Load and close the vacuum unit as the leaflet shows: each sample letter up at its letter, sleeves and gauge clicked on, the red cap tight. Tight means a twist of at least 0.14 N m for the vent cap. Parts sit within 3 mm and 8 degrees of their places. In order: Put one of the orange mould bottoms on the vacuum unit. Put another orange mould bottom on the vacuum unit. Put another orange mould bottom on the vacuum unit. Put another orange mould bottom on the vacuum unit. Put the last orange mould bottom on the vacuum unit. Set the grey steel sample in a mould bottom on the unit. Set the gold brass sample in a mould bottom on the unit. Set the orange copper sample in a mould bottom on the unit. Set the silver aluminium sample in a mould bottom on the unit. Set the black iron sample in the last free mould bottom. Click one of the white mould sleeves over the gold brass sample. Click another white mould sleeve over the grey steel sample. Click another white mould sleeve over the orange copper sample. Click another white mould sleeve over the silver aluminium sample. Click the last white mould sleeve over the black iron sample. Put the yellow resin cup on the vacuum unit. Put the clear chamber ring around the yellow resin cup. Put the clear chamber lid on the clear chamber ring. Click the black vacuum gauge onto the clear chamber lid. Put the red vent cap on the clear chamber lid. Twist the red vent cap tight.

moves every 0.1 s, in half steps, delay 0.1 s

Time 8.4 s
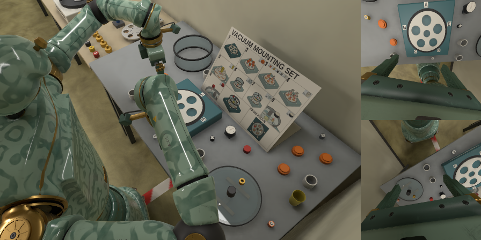C555 R483651334500600500470500595110e502616267 L473651407500600500530500405110e423616455

B502500508
B505501521
B507502537
B510503551
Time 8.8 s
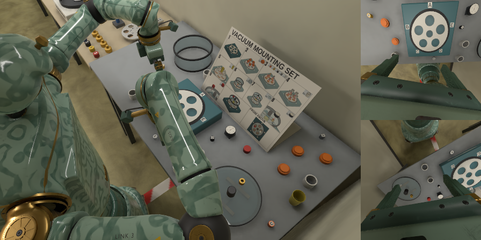C555 R484651338500600501466499594110e504616270 L471651411500600500534500406110e420616456

B512503561
B514504568
B515504573
B515504573
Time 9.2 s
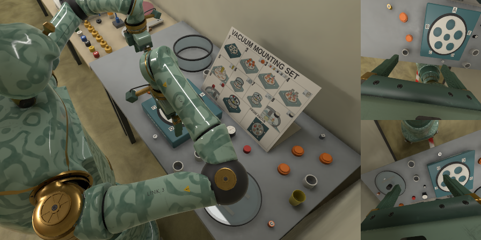C555 R484651359500600501449499586110e515616294 L458651428500600500551500414110e401616462

B514504569
B512504561
B510503550
B508502537
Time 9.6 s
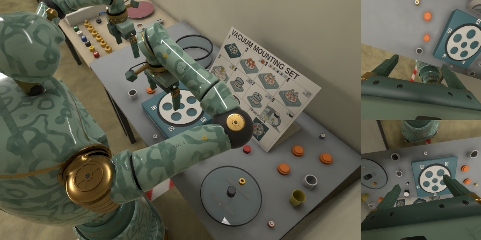C555 R479651380500600500434500575110e523616323 L440651443500600500566500425110e377616466

B505501521
hold
hold
hold
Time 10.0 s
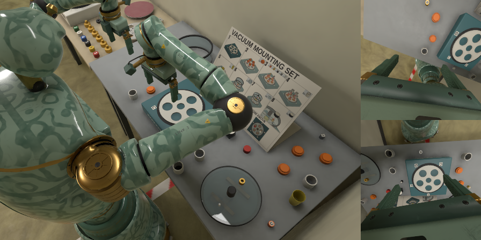C555 R477651386500600500430500571110e525616335 L435651446500600500570500429110e369616466

hold
hold
R526512486500508500460
R554524473500518500460
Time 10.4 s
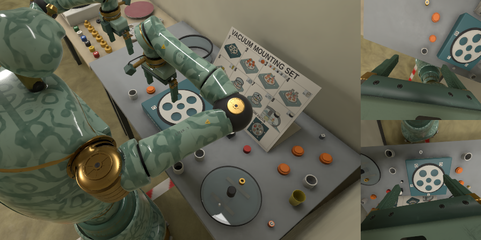C555 R478651386500600501430500572110e525616334 L435651446500600500570500429110e369616466

R578532460500524500460
R591536456500528500485
R597536453500530500500e521530409
R598536452498530499500
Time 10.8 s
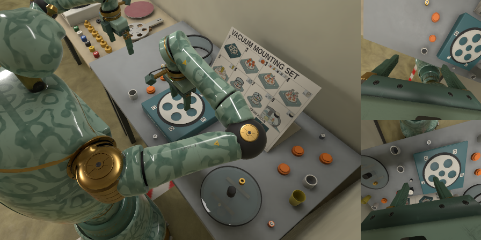C555 R495659378500600501445499583062e530620319 L436651446500600500570500429110e369616466

R598536452498530499500
R598534452501530498500
R598532452501532498500
R601532451499532497500
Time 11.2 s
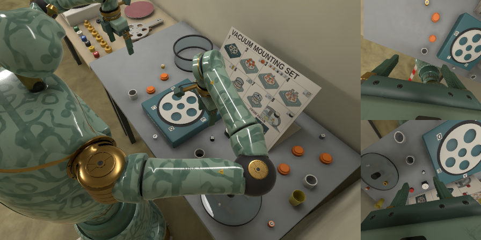C555 R516666367499600501465499594062e532625300 L436651446500600500570500429110e369616466

R600534453498530499500
R600534453498530499500
R598534452498530499500
R598534452501530498500
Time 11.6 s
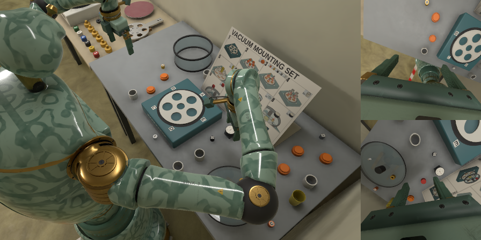C555 R537674358500600500487500599062e531627287 L436651446500600500570500429110e369616466

R600534453501530498500
R597536453499532497500
R596540455499532497500
R596544455501530498500
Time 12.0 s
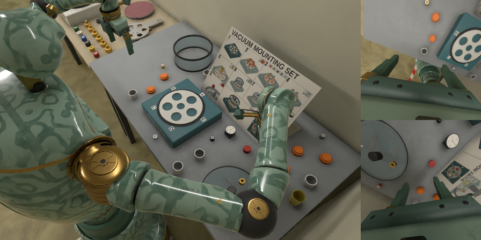C555 R558681347500600500510500600062e529629281 L436651446500600500570500429110e369616466

R593548456500530500500
R587554459498530499500
R567560470499528497500
R546562480499522497500
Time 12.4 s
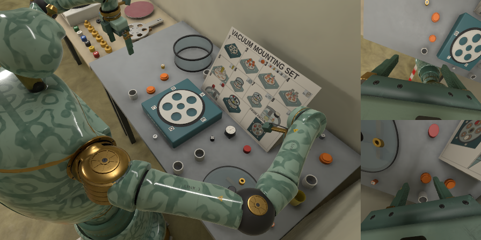C555 R577693338499600500531501595062e530633283 L436651446500600500570500429110e369616466

R524552492501512498500
R507538500501504498500
R501520503
hold
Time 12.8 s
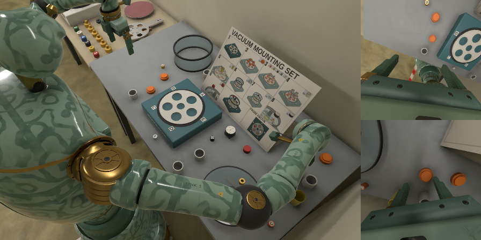C555 R582703336499600500539500592062e530637287 L436651446500600500570500429110e369616466

hold
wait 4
R497498501
hold
hold
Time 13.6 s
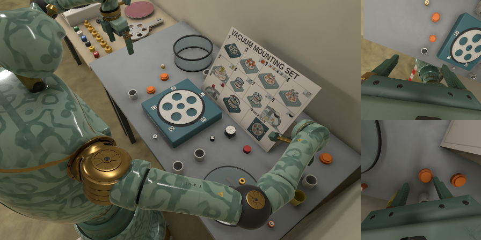C555 R582703337500600500539500592062e530638287 L436651446500600500570500429110e369616466

hold
R501508513
R502518525
R502524523
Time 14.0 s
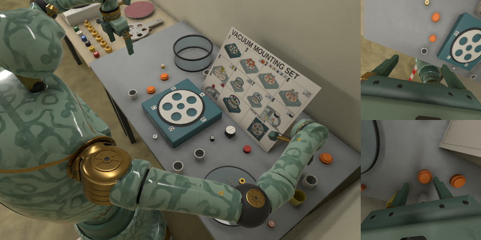C555 R582704338500600500539500592062e530638288 L436651446500600500570500429110e369616466

R500524507
R498522499
R498516499
R500510500
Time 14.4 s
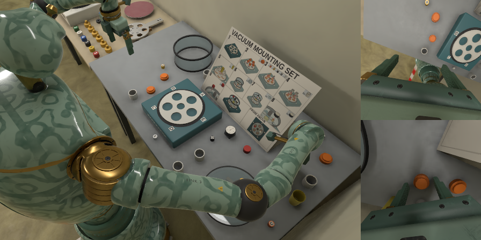C555 R582709340500600500539500592062e530641292 L436651446500600500570500429110e369616466

hold
hold
R498498499500500500467
hold
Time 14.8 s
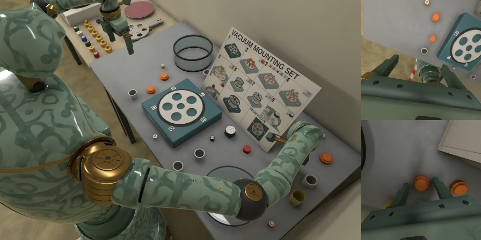C555 R582710340500600500539500592061e530641292 L436651446500600500570500429110e369616466

R500498500
hold
hold
hold
R498476499
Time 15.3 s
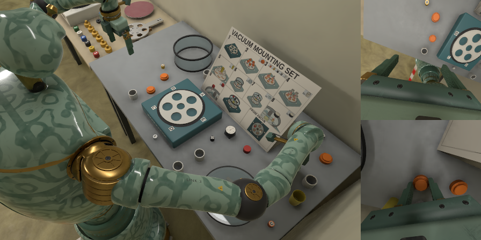C555 R582710340500600500539500592039e530641292 L436651446500600500570500429110e369616466

R496452502
R476440515e499484483
R450442532e499486483
R430450545500500500500
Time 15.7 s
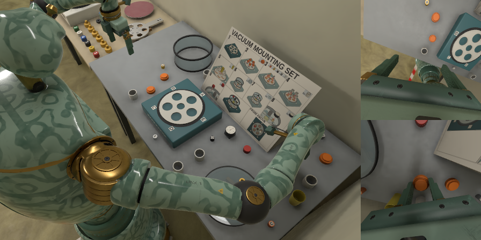C555 R579700343500600500539500592039e530638290 L436651446500600500570500429110e369616466

R420458553
R415466557
R411472559
R410474558
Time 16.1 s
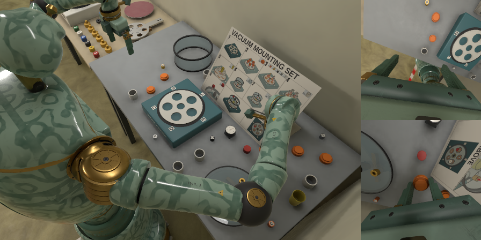C555 R562692354501600500539500592039e530636288 L436651446500600500570500429110e369616466

R410476558
R409478560
R410480561502500501500
R410480561
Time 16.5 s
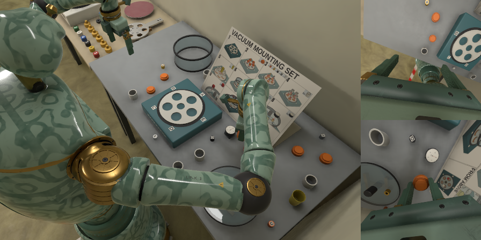C555 R543687366501600500539500592039e531636294 L436651446500600500570500429110e369616466

R410482558
R410484558
R410486558e494510568
R411486559e491512573
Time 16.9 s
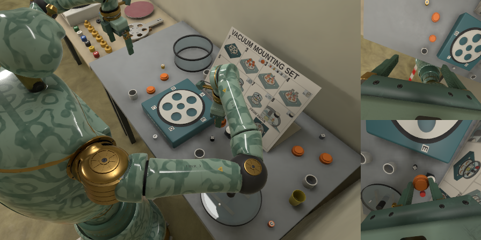C555 R524684379501600500539500592039e531636305 L436651446500600500570500429110e369616466

R411488559
R409490560
R409492560
R410494558
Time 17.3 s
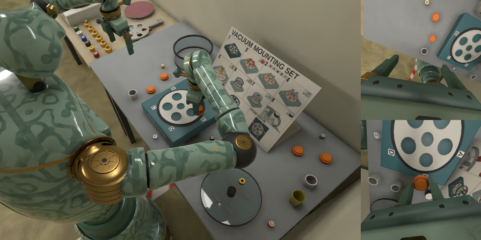C555 R505682391501600500539500592039e529637321 L436651446500600500570500429110e369616466

R410496558
R411500556
R414508556
R426520547
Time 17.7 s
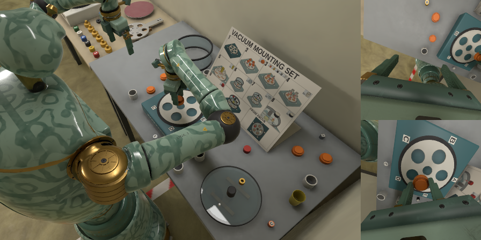C555 R487682404500600499539501592039e522638339 L436651446500600500570500429110e369616466

R443530537e467510543
R471534519e482506520
R491532506e495508504
R501520498
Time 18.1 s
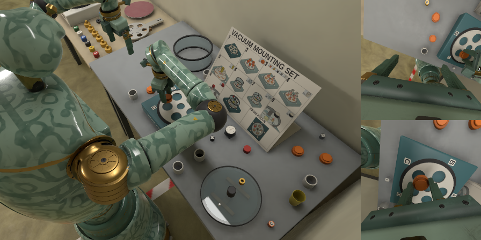C555 R477688410501600499539500592039e514639349 L436651446500600500570500429110e369616466

R501508498
hold
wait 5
R499500497
hold
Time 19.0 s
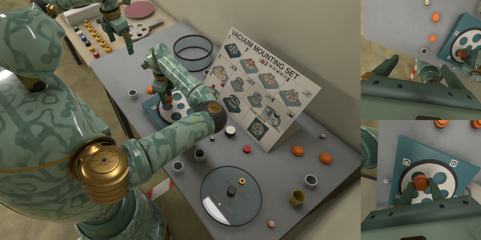C555 R477690410500600500539500592039e514640349 L436651446500600500570500429110e369616466

hold
hold
R497508491
R495518485
R496524488
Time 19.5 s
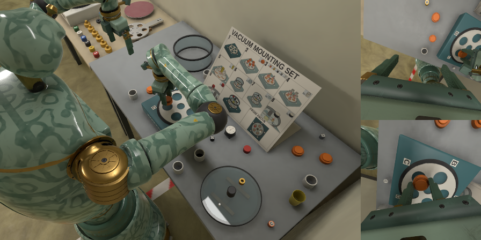C555 R477691410500600500539500592039e515641348 L436651446500600500570500429110e369616466

R498522496
R498520499
R500518500
R500516500
